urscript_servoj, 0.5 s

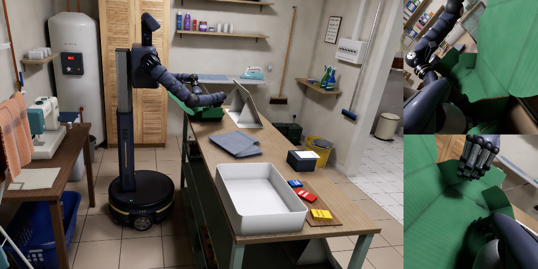R joints 49 18 -58 67 85 -69 -55, 531 -11 16, -11 5 -99, 2 100 5, 96, tips 15 -14 121, 21 105 125, 4 105 125, -12 107 122, -28 105 102. L joints 22 45 -34 107 87 -66 -59, 432 138 68, 9 -20 -98, -2 98 -20, 0, tips 14 -39 125, 21 -52 126, 4 -53 124, -13 -48 121, -27 -49 109. Torso joints 783. Base. Camera 2 -2078 769, 20 90 -40, 98 -19 7
servoj([0.8605, 0.3056, -1.0183, 1.1661, 1.4786, -1.1966, -0.9658]) # right
rq_move(0) # right
set_thumb([0.015, -0.014, 0.121]) # right
set_index([0.021, 0.105, 0.125]) # right
set_middle([0.004, 0.105, 0.125]) # right
set_ring([-0.012, 0.107, 0.122]) # right
set_little([-0.028, 0.105, 0.102]) # right
servoj([0.3868, 0.7902, -0.6002, 1.8733, 1.5197, -1.1448, -1.0288]) # left
rq_move(255) # left
set_thumb([0.014, -0.039, 0.125]) # left
set_index([0.021, -0.052, 0.126]) # left
set_middle([0.004, -0.053, 0.124]) # left
set_ring([-0.013, -0.048, 0.121]) # left
set_little([-0.027, -0.049, 0.109]) # left
set_torso([0.783])
set_base([0.000, 0.000, 0.0000])

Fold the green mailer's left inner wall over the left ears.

servoj([0.8489, 0.2784, -1.0293, 1.0829, 1.4874, -1.2051, -1.0190]) # right
rq_move(20) # right
set_thumb([0.012, -0.007, 0.123]) # right
set_middle([0.004, 0.100, 0.128]) # right
set_ring([-0.012, 0.106, 0.122]) # right
servoj([0.4776, 0.7071, -0.6325, 1.6831, 1.5771, -1.2321, -1.0687]) # left
rq_move(254) # left
set_thumb([0.017, -0.061, 0.116]) # left
set_index([0.019, -0.039, 0.120]) # left
set_middle([0.004, -0.051, 0.123]) # left
set_torso([0.782])
set_base([0.000, 0.000, 0.0001])
